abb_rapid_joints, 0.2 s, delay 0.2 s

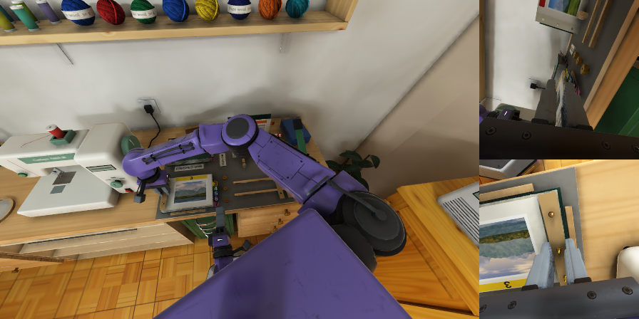R joints 91 -5 68 62 -54 -84 112, 517 81 814, 0 0 -100, 40 92 0, 20. L joints -2 22 102 110 109 -65 -155, 323 -80 814, 92 -40 0, -4 -8 -100, 14. Torso joints 719. Base. Head -31 54. Camera 113 -38 1425, 50 -31 -81, -52 -85 0
T_ROB_R: MoveAbsJ [91.0,-4.7,67.5,62.2,-53.7,-83.6,112.2], vmax, fine, tool0;
T_ROB_R: g_MoveTo 20.0;
T_ROB_L: MoveAbsJ [-2.1,22.4,102.1,110.4,108.8,-64.8,-154.7], vmax, fine, tool0;
T_ROB_L: g_MoveTo 13.7;
Set_torso [718.8];
Set_base [0.0,0.0,0.0];
Set_head [-31.3,53.8];

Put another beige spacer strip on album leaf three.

T_ROB_R: MoveAbsJ [90.4,-5.0,67.1,61.7,-54.0,-83.0,111.7], vmax, fine, tool0;
T_ROB_R: g_MoveTo 11.7;
